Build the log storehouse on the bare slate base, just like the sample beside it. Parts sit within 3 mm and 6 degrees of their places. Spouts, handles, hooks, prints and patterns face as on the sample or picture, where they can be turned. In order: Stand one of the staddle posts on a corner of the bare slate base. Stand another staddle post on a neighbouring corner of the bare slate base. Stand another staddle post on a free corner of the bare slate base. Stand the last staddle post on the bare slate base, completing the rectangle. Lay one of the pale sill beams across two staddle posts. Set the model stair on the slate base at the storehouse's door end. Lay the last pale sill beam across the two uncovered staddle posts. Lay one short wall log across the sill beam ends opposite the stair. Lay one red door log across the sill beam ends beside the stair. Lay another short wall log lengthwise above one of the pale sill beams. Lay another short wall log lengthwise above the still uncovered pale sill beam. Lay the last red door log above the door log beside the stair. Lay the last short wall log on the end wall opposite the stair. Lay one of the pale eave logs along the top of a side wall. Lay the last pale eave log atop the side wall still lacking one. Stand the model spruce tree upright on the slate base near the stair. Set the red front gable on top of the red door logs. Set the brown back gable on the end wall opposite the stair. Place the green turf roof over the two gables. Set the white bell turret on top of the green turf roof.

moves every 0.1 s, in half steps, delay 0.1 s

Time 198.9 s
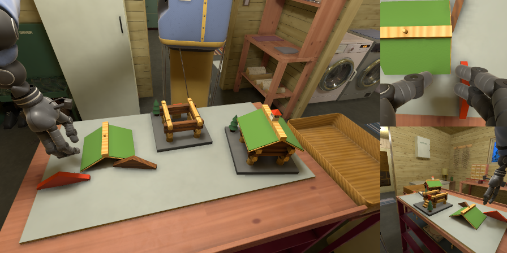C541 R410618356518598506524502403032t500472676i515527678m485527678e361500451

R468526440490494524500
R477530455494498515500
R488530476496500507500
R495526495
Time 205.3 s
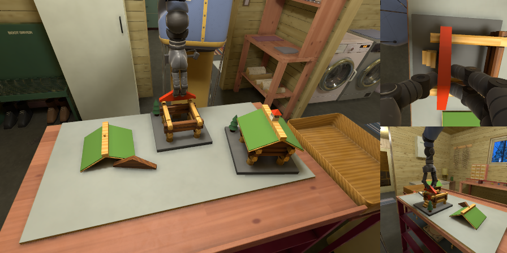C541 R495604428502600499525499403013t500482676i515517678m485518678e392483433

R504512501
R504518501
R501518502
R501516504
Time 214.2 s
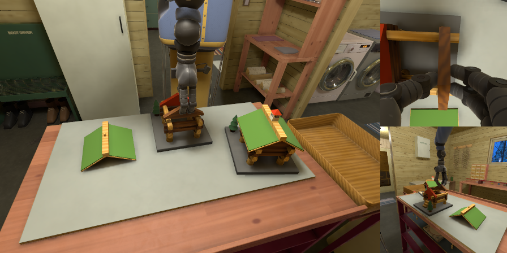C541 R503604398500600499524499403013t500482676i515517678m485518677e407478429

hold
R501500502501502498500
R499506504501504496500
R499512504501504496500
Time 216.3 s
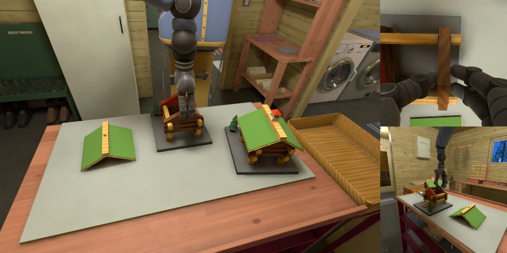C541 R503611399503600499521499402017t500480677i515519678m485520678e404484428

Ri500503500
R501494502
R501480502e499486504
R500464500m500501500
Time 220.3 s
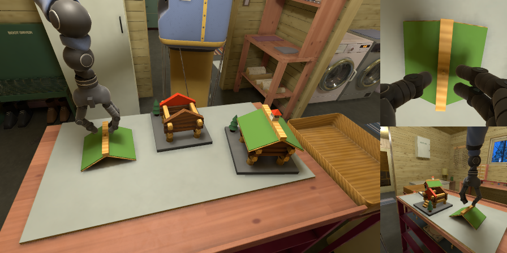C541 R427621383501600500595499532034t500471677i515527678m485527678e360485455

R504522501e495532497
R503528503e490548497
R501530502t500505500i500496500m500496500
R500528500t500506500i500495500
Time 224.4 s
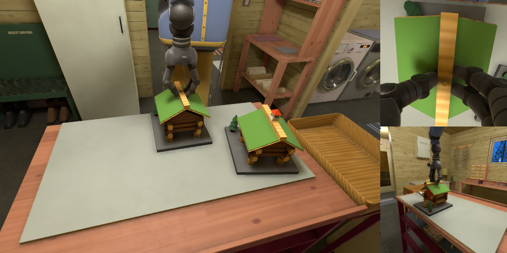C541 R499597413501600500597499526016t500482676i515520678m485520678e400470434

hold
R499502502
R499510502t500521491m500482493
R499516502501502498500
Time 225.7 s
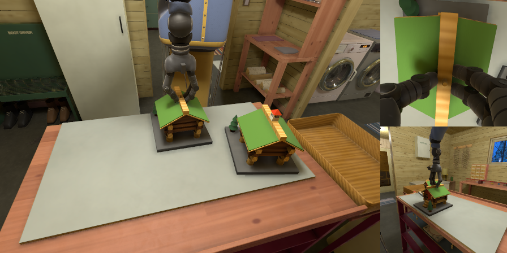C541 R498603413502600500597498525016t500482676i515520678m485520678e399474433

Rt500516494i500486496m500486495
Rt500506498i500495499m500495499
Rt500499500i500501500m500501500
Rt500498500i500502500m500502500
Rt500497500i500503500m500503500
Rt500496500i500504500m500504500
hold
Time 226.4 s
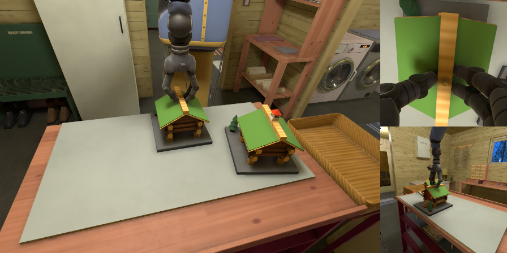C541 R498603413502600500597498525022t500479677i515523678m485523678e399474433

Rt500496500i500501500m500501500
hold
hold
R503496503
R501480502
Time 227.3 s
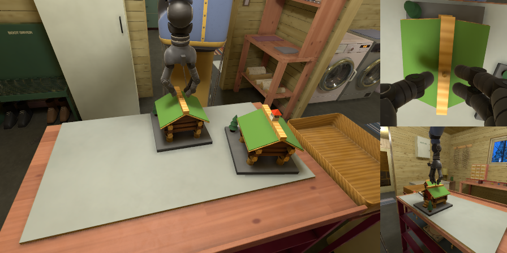C541 R499594413503600500597498525029t500473677i515525678m485525678e398469435

R560484516i500507500m500507500
R586502518t500496500e574502470
R600510522e590508466
R607514526e596512465
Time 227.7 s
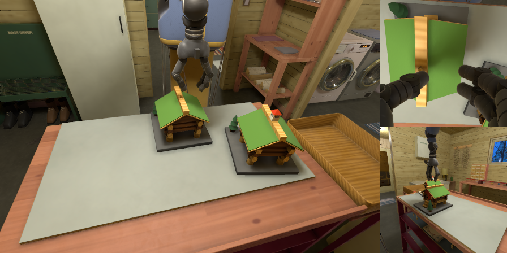C541 R512591416502600500597498525044t500466677i515532678m485532678e408466432

R606516528500502500500
R604518527
R603520525
R605522525e603524479
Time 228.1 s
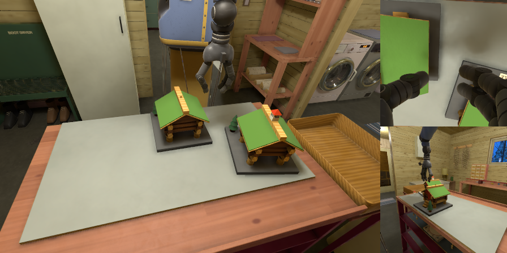C541 R532595421501600500597499524044t500466677i515533678m485533678e430469425

R605522525498502499500e605522484
R604524527e602524488
R603528527500502500500e598530490
R601530524e599532495
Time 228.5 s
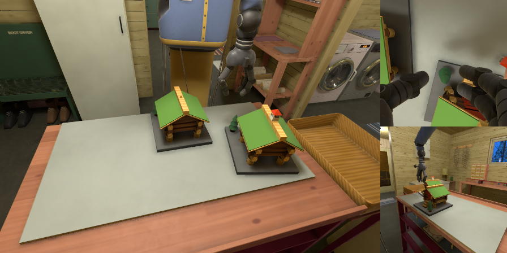C541 R557601427501600500597499523044t500466677i515533678m485533678e453473422

R601532524e598534499
R601534524498502499500
R603538525
R597540523
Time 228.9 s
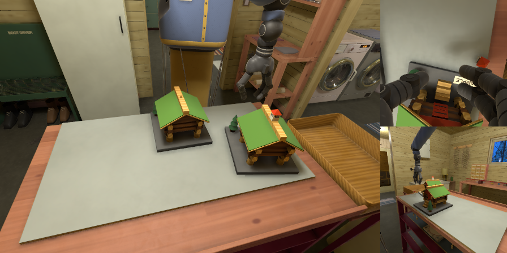C541 R578609432500600500598500522044t500466677i515533678m485533678e475480422

R593546524e590544511
R585550522e585546514
R572554519498502499500e575544515
R550554513e553542512
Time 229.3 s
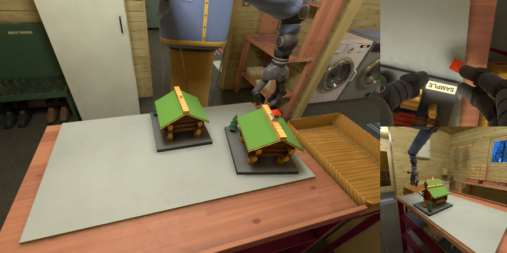C541 R597619437500600500598500522044t500466677i515533678m485533678e496489425

R531550508
R513540505501500498500
R501528502
R497512503
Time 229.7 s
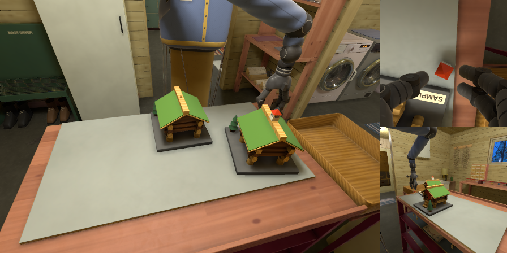C541 R603629438500600500598500521044t500466677i515533678m485533678e505497427

R498502501
hold
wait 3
R498498501
R495498503
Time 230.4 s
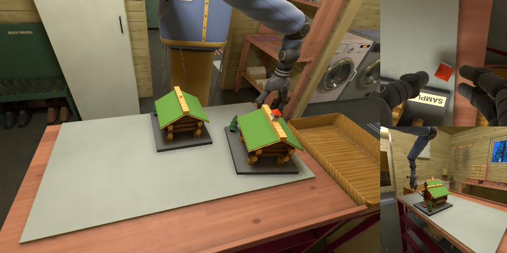C541 R603631438500600500598500521044t500466677i515533678m485533678e505499426

hold
hold
hold
R500512500
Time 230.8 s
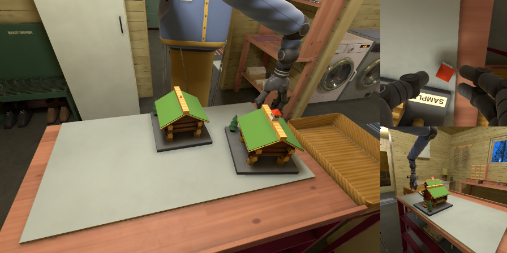C541 R603631438500600500598500521044t500466677i515533678m485533678e504499426

R500528500
R500540500
R499542502
R499536502e508520502
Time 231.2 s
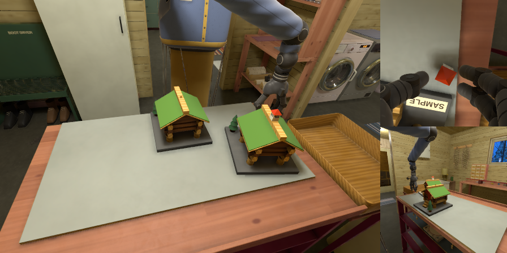C541 R602636438500600500598500521044t500466677i515533678m485533678e505503426

R499528502e508514502
R499516502e504514501
R499508502
R499504504
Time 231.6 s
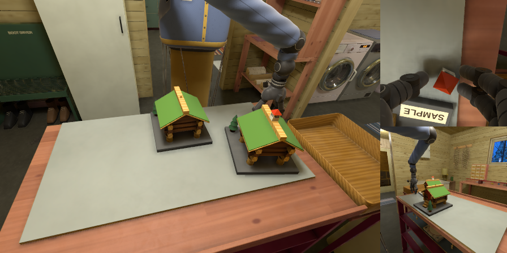C541 R603643437500600500598500521044t500466677i515533678m485533678e507506427

Rt500504500i500495500m500496500
Rt500505500m500495500
Rt500505500i500494500m500495500
Rt500505500i500494500m500495500
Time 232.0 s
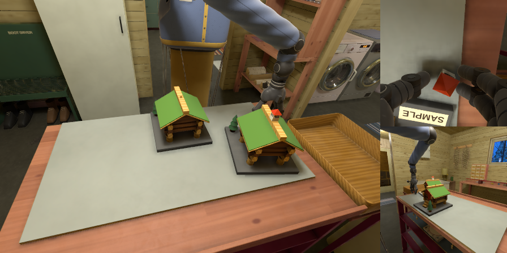C541 R603643438500600500598500521038t500469677i515529678m485530678e507507427

Rt500505500i500494500m500495500
Rt500505500i500494500m500495500
Rt500505500i500494500m500495500
Rt500505500i500494500m500495500
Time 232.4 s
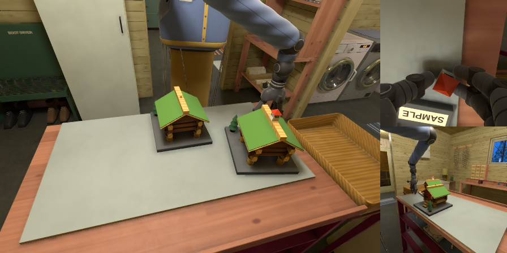C541 R603643438500600500598500521027t500474677i515523678m485525678e507507427

Rt500505500i500494500m500495500
Rt500505500i500494500m500495500
Rt500501500i500494500m500499500
Rt500499500i500494500
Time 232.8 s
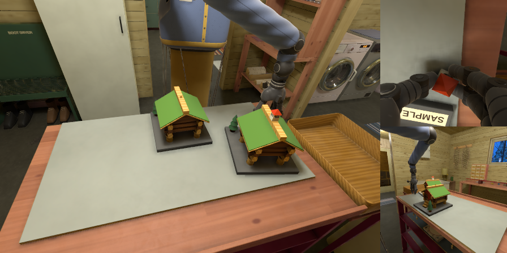C541 R603643438500600500598500521015t500480677i515515678m485520679e507507427

Ri500494499
Rt500502499i500499499m500498499
Rt500506498i500498499m500496499
Rt500508498i500498499m500495499
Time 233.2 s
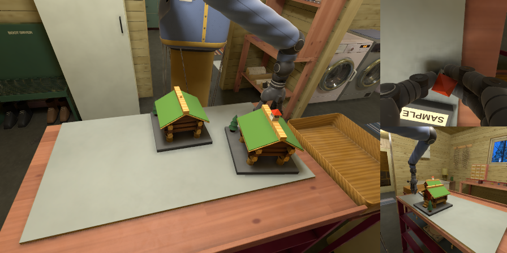C541 R603643438500600500598500521013t500479677i515510678m485519678e507507427

Ri500497499m500495498
Rm500493498
Ri500497499
Rt500505498
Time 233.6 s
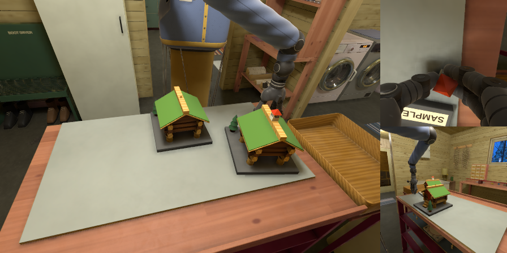C541 R603643438500600500598500521010t500482677i515509677m485520678e507507427

hold
R499496502t500506498
R499484502
R498468501m500492498
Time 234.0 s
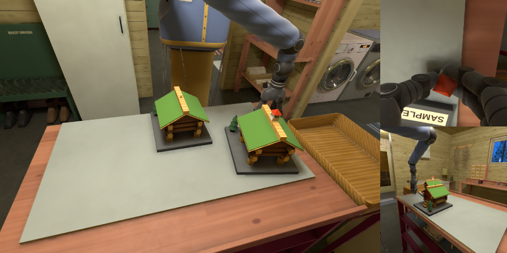C541 R603643438500600500598500521009t500482677i515508677m485519679e507507427

R492448500
R482432497m500492497
R463420492500498500500e452446487
R445418490500496500500t500507498i500497499e438440486
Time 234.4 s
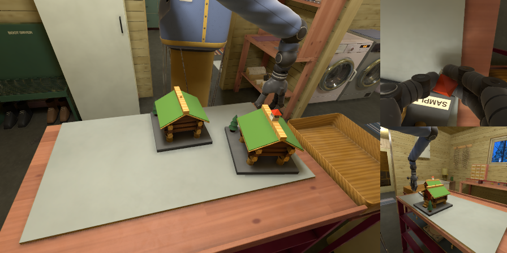C541 R600632437501600500598499521009t500482677i515508677m485519679e503500426

R429420486500494500500t500507497m500492497e423434486
R421428487501490498500
R415436484501488498500
R411442483500486500500
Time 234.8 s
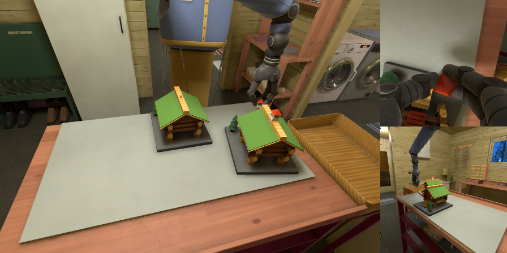C541 R585615434502600499596498527008t500483676i515508677m485519678e487487423

R409448482500486500500e404454496
R408452482500486500500e399456498
R404454481502486501500e396460502
R404458481502486499500e393462507
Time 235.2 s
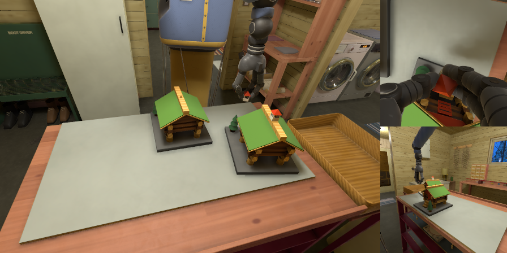C541 R568606430503600499593497535008t500483676i515507677m485519678e466477421

R404462481501486498500e394468511
R402464480500486500500e393474513
R402466480500486500500e394476518
R404468481500486500500e397476523
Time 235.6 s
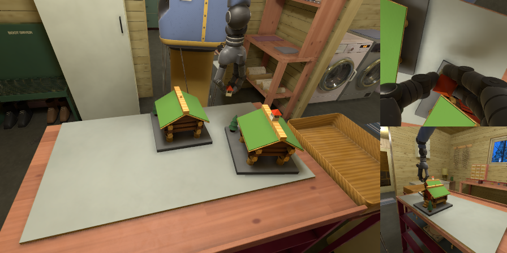C541 R544597424505600500589496546008t500482676i515507677m485519678e443469423

R402470480502486501500e396480526
R402472480502486501500e395482530
R402476480501486498500e396486535
R402478480501488498500
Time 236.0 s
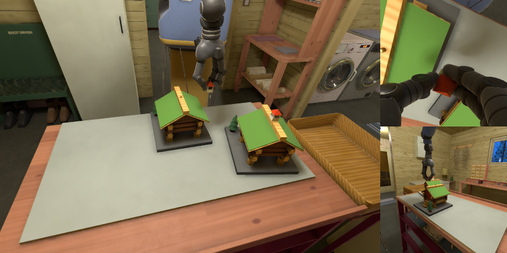C541 R523591420506600501583494555008t500483676i515507677m485519678e420464429

R406480481500490500500
R416486482500490500500
R431492486e439498529
R445500490
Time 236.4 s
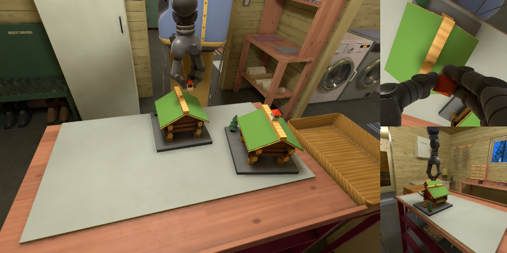C541 R503588415508600501578493562008t500482676i515507677m485519678e399463437

R470508494499498502500
R490516499
hold
R502502501
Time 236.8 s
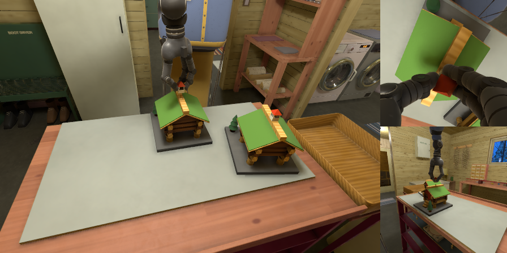C541 R497591414508600501578493562008t500482676i515507677m485519678e393463439

hold
hold
hold
R503498503
R505498503
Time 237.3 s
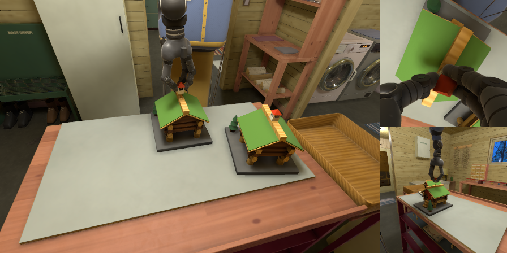C541 R497591413507600501578493562008t500482676i515507677m485519678e393464439

R507498504
hold
hold
hold
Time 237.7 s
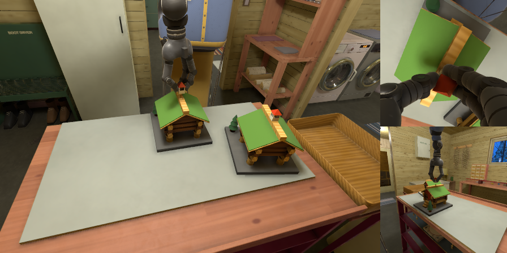C541 R497591414507600501578493562008t500482676i515507677m485519678e394464439

R503504503
R502512501
R502516501500502500500
R501516502
R503516503499500498500
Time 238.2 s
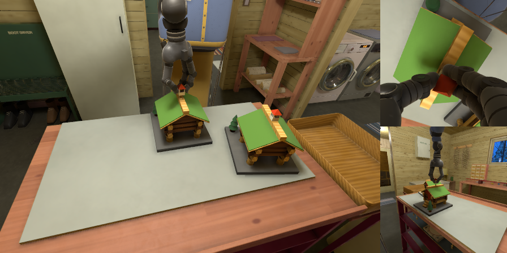C541 R497593414507600501578493562008t500482676i515507677m485519678e394465438

R503514503
R501510502
R501506502
hold
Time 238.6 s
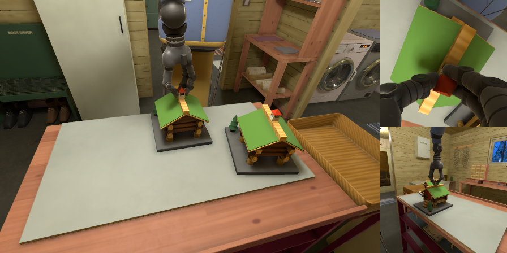C541 R497597414509600501578493562008t500482676i515507677m485519678e393468437

Rt500506498i500498499m500491497
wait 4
R502500501
hold
hold
Rt500504498i500499499m500493497
Rt500502500i500499500m500498500
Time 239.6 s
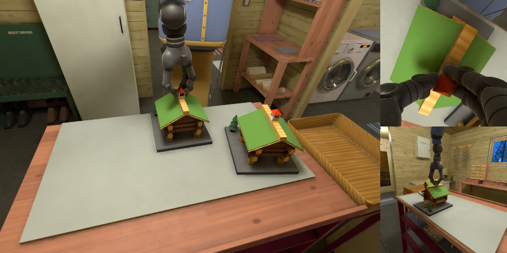C541 R497597413509600501578493562009t500482676i515508677m485519678e393469437

Rt500499500i500501500m500501500
Rt500498500i500502500m500502500
Rt500496500i500504500m500503500
Rt500495500i500505500m500504500
Rt500488500i500520501m500512500
Rt500489500i500520501m500512499
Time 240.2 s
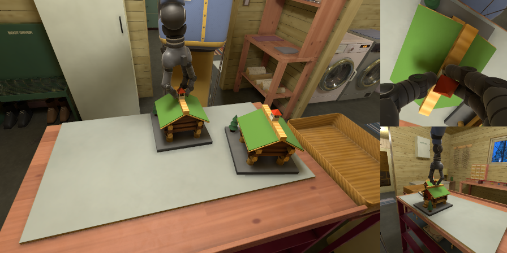C541 R497597413509600501578493562016t500478676i515511677m485523679e393469437

Rm500506499
Rm500501500
R501496502i500503500
R501488502e501490504
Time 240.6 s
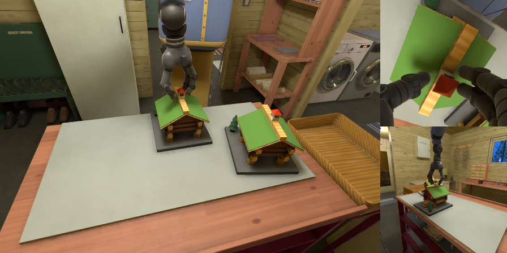C541 R497597413509600501578493562041t500468676i515530678m485532678e393469437

R503476503
R503462503
R501452504
R498444516
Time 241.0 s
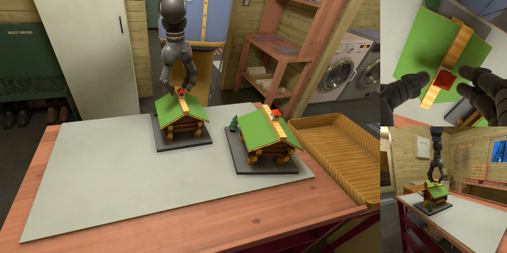C541 R497592414509600501578493562042t500467676i515531678m485532678e393465439

R494440531
R488444555e473466532
R481452574e468466537
R477466587
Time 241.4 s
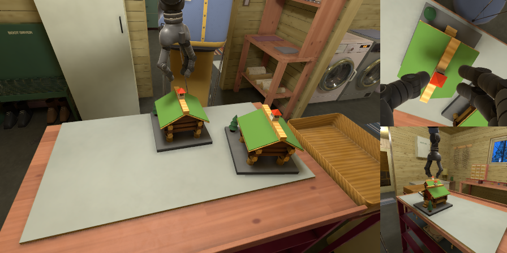C541 R495580422509600500578493562042t500467676i515532678m485532678e389458444

R475476595
R476486591
R478492583e468494527
R482496570
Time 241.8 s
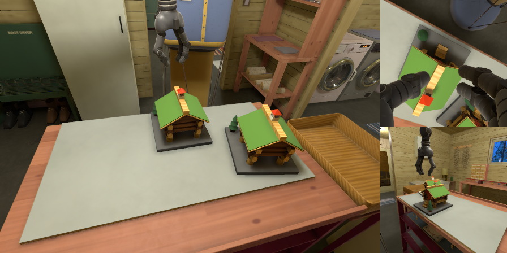C541 R489576440509600500578493562042t500467676i515532678m485532678e380454451

R488498553
R497498528
hold
hold
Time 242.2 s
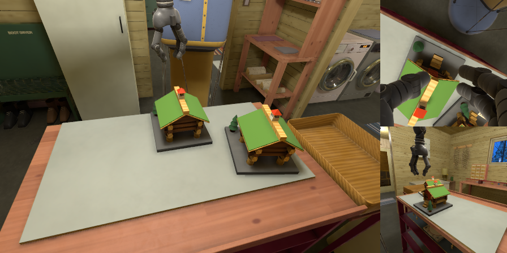C541 R486576449509600500578493562042t500467676i515532678m485532678e377453454

R501498502
hold
hold
hold
